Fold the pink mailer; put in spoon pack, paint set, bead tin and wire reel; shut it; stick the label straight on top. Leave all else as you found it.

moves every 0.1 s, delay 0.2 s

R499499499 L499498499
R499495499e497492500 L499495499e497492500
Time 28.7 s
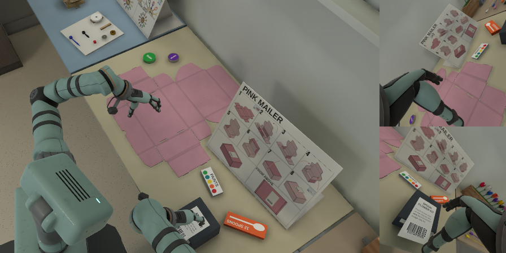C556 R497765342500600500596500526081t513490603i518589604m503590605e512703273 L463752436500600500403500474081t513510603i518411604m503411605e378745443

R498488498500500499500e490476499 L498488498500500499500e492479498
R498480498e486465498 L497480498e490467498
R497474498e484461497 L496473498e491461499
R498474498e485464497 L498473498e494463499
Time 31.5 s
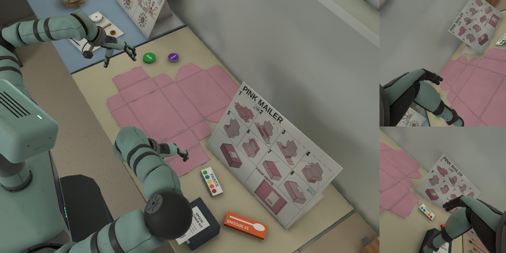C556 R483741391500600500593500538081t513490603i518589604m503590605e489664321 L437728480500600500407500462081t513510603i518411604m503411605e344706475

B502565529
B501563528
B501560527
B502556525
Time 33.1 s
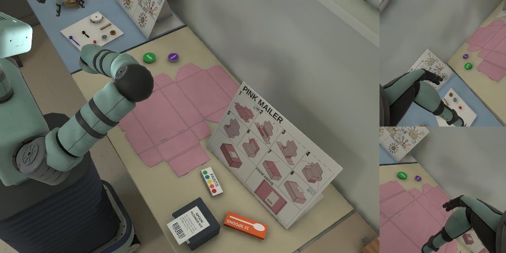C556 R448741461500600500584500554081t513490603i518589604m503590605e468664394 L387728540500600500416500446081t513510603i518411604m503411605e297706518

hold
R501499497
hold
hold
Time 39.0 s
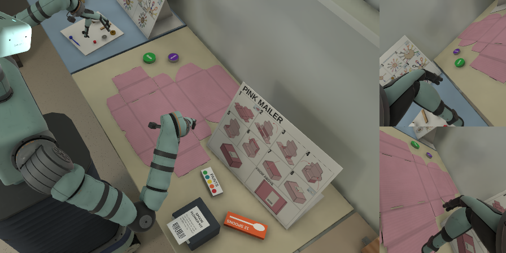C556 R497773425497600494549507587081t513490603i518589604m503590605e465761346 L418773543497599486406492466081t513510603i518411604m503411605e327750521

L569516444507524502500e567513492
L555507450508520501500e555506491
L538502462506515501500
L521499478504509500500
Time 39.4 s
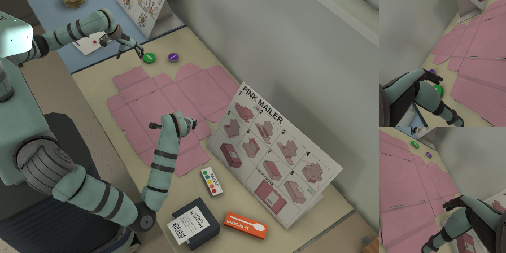C556 R497773425497600494549507587081t513490603i518589604m503590605e465761346 L446781521490599497401489497081t513510603i518411604m503411605e356757518

L507498491
hold
hold
hold
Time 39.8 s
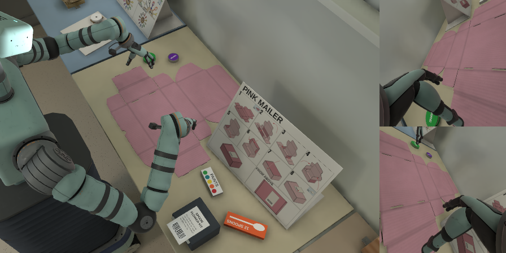C556 R497773425497600494549507587081t513490603i518589604m503590605e465761346 L450781518490599500401490502081t513510603i518411604m503411605e362757517

hold
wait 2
L498497499
hold
hold
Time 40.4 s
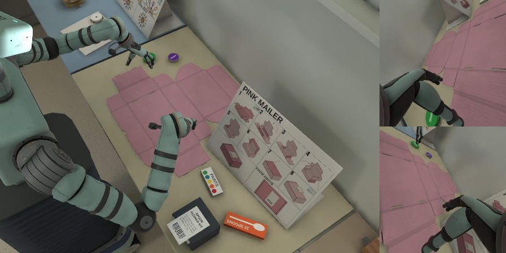C556 R497773425497600494549507587081t513490603i518589604m503590605e465761346 L449781518490599500401490502081t513510603i518411604m503411605e361757517

hold
R511506513499507501500t500505501i500495501m500494500 L496509512500501501500t500495501i500505501m500506500
R522514527499513501500t500510501i500490501m500489500 L493520522500501502500t500490501i500510501m500511500
R526517533499515501500t500508502i500495501m500497500 L494527519500501501500t500492502i500505501m500503500
R526517532498516501500t500503500m500499500 L496529511500501500500t500498500m500501500
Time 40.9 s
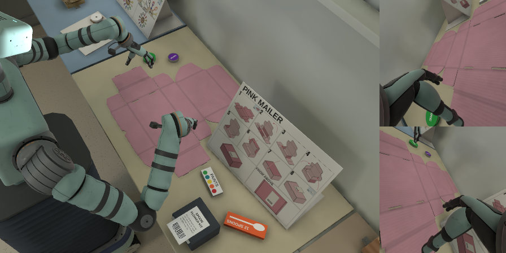C556 R501775429495600493555508583081t513492604i518586605m503587605e466761353 L448783521489599500401489503081t513508604i518414605m503413605e360757517

R525516531498516500500t500503500i500498500m500497500 L497518504t500497500i500502500m500503500
R524518529499515500500t500512501i500491501m500494500 Lt500488501i500509501m500506500
R518525521500511500500t500501500i500499500m500498500 Lt500499500i500501500m500502500
R510529513500507499500t500503500i500499500m500499500 Lt500497500i500501500m500501500
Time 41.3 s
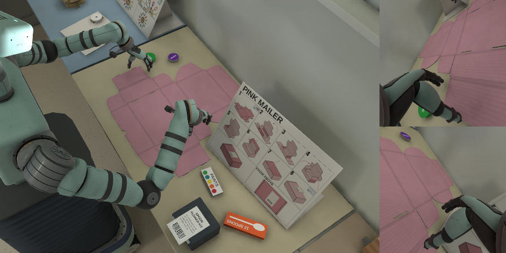C556 R512783443491599492572512568070t513499605i518581606m503582605e468758369 L447793526488599500401488504070t513501605i518419606m504418605e358760515

R504519505t500512500i500493500m500495500 Lt500488500i500507500m500505500
R501506500t500499500i500501500m500499500 Lt500501500i500499500m500501500
Rt500508500i500495500m500496500 Lt500492500i500505500m500504500
Rt500491499i500504499m500502500 Lt500509499i500496499m500498500
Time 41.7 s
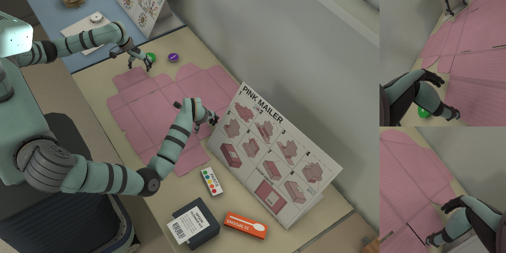C556 R516793449490599492578513561056t513508605i518575606m503577605e467759373 L447793526488599500401488504056t513493606i518425606m504423605e358760515

R500499500 L500500500
R502503501 L503503501
R504507502i500502500 L505506502i500498500
R503508502500501500500 L503508502
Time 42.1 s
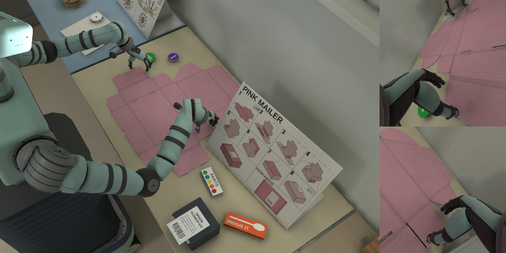C556 R517794449490599492578512561063t513502605i518577605m503578605e467759374 L447794526488599500401488504063t513498605i518423605m504422605e359760515

R499507499 L499507499
R490503493 L490504494
R483502488 L483501489
R487501491 L487501491
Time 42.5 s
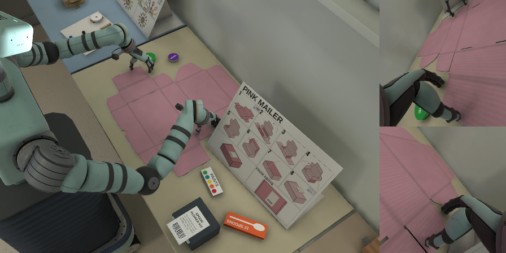C556 R516797449491599493579512561067t513500605i518579605m503580605e466760373 L447797526489599500401489504067t513500605i518421606m503420605e358761514

Rm500497501
hold
Lm500502501
Rm500497501 B499500500
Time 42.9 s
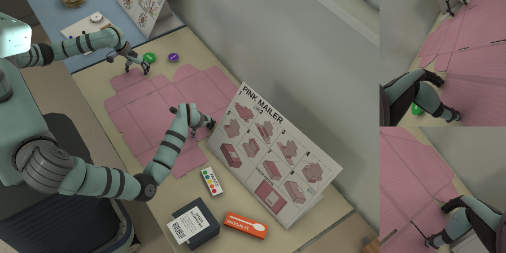C556 R513797447491599493579511561067t513500605i518579605m503580605e465762371 L444797524489599501401489504067t513500605i518421606m503420605e355762514

B492502500
B478504500
Lm501503501 B464507500
Rm501493501 Lm502506501 B453509500
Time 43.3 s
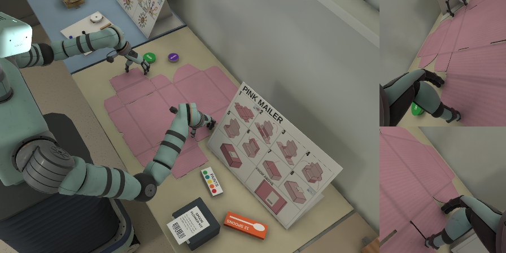C556 R512797446491599493579511561068t513500605i518579605m503582605e461762369 L443797523489599501401489504068t513500605i518421606m502419605e351762512

Rm501491501 Lm502507501 B447510500
Lm502506501 B446510500
Lm501504501 B450510500
B458508500
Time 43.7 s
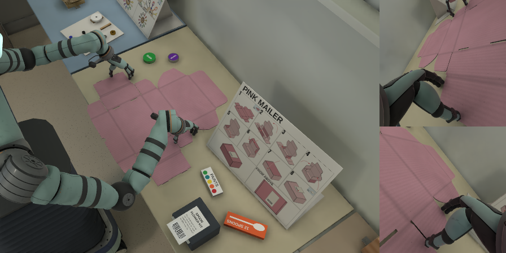C556 R490797437491599493579511561065t513500605i518579605m503577605e439762360 L421797514489599501401489504066t513500605i518421606m504422605e329762503

Lm500502500 B471505500
Rm501500500 B486503500
Rm500501500 L503501500m499501500
Lm499499500
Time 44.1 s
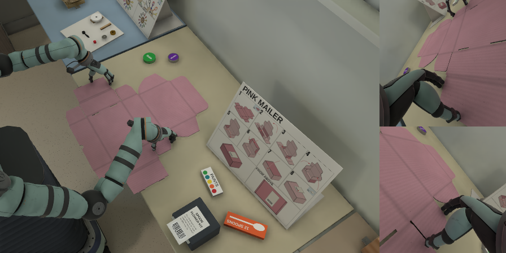C556 R474797431491599493579512560064t513500605i518579606m504575606e427762356 L405797508489599501401489504065t513500605i518421606m504424606e317762498

Rm500503500
Rm500504500 L499501499500500501500m499496500
Ri500504499m500505500 Lm499495500
Ri500504499 Li500498500m500495500
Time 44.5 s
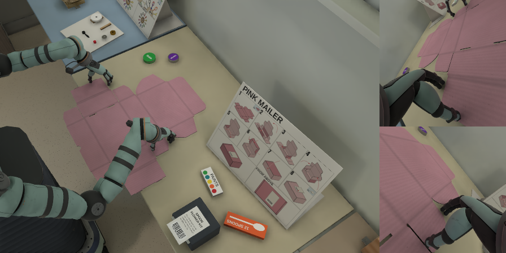C556 R475797432491599493579512561063t513500605i518576606m504575605e427762355 L406797508489599500401489504063t513500605i518423606m504426605e317762498

Rm499504500 Li500498499m500495500
R500501499i500501500m499505500 Lm500495500
Lm500495500
R500499499500500500500t500501500i500497501m500501501 L500498499500500500500i500498500m500494501
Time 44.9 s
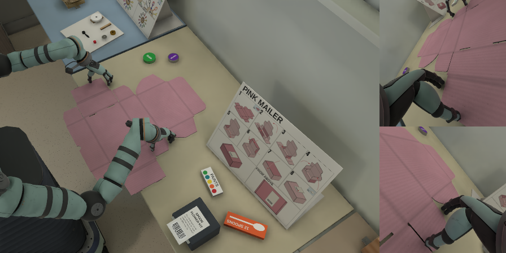C556 R475797431491599493579512561065t513500605i518580605m504576605e427762355 L406797508489599500401489504065t513500605i518422605m503423605e317762498

R501492500501499500500t500506500i500491501m500495501 L503492498500501500500t500506500i500494501m500487500
R503483501502498500500t500511500i500488500m500495500 L506483496500503500500t500510499i500492500m500483499
R502482500505495498500m500495500 L510483487500507499500i500493499m500490499
R501488498508491496500t500504500i500497500m500495500 L514490476499512498500m500498500
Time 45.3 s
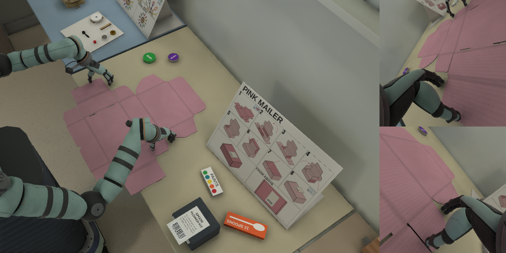C556 R476795432491599494578511562060t513503605i518575606m503576606e428761355 L407795508489599500401489505076t513503605i518416605m503415605e319761500

R500494496510488496500t500503500i500499500m500495500 L518495469499515498500t500502499
R499497495512487496500t500501500i500498500m500499500 L519498466499516497500m500503501
R499497495512488496500t500508499i500493499m500499499 L520498466498516497500
R500497496512488496500t500499500i500499500m500499500 L520498466499517497500m500501500
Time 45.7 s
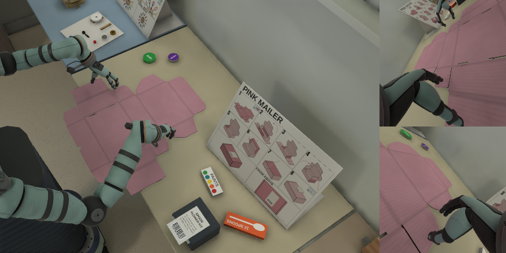C556 R477791432496600505568499573046t513510605i518569606m503570605e427762347 L414792497491600501403491524081t513510603i518413605m503409605e326760498

R499497496512487496500t500499500m500498500 L519499466499517497500e524503486
R499498495511487496500t500497500i500503500 L519499466498517497500
R499498495511487496500 L519499466498516497500
R499497495512488496500 L519499466499516497500
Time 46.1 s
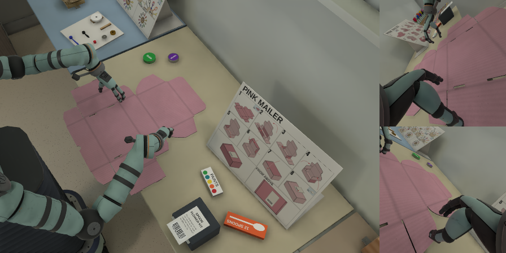C556 R477790431500597523552481583044t513511605i518566605m503569605e426764339 L424792482496600501413496548081t513510603i518413605m503410605e336761493

R499497495512488496500 L519498467499517497500
R499497494512487495500 L518499467499517498500
R499498494511487495500 L513505475499512498500
R499498495511487496500 L507514487499506498500
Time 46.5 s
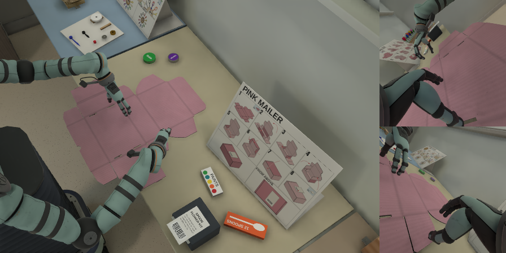C556 R477789429500592540534463586044t513511604i518567605m503568605e425764334 L433792467500600499428500569081t513510603i518413605m503410605e348759486

R499498495512487496500 L502516495
R499498495512487495500 L499512499
R498498494511487495500 L498509501500500500500
R499498494511488495500 L498511501
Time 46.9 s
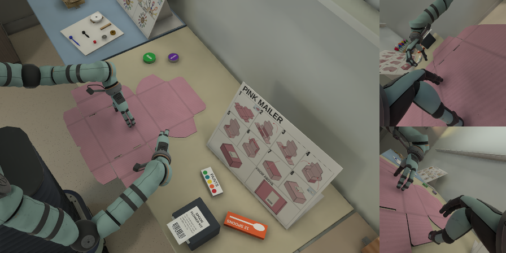C556 R477789427496583555514446583044t513511604i518567605m503568605e423766336 L436798462501600498435502576081t513510603i518413605m503410605e350760483

R501500494511488496500 L498512501
R502501495511487496500 L498512501
R501505498509490497500
R500511500505495498500 Lt501498501m501499502
